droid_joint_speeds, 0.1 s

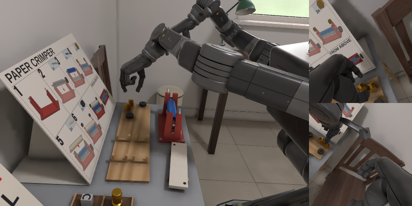R joints 122 80 -74 125 -93 90 -136, 431 -332 188, 0 0 -100, 100 1 0, 58, tips 15 10 124, 23 83 125, 7 83 125, -10 40 66, -22 39 59. L joints 113 -16 -93 56 65 -85 83, 597 -170 81, 0 0 -100, -99 -16 0, 18, tips 15 -23 124, 15 -70 126, 6 -43 74, -10 -40 66, -22 -39 60. Torso joints 148. Base. Camera 522 617 423, -2 -89 -45, -100 -1 7

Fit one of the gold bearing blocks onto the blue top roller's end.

[0.00, 0.00, 0.00, 0.00, 0.00, 0.00, 0.00, 0.39, 0.000, 0.000, 0.000, 0.000, 0.000, 0.000, 0.000, 0.000, 0.000, 0.000, 0.000, 0.000, 0.000, 0.000, 0.000, -0.15, 0.00, -0.07, 0.04, -0.11, 0.07, 0.09, 0.81, 0.000, 0.000, 0.000, 0.000, 0.000, 0.000, 0.000, 0.000, 0.000, 0.000, 0.000, 0.000, 0.000, 0.000, 0.000, 0.000, 0.000, 0.000, 0.00]
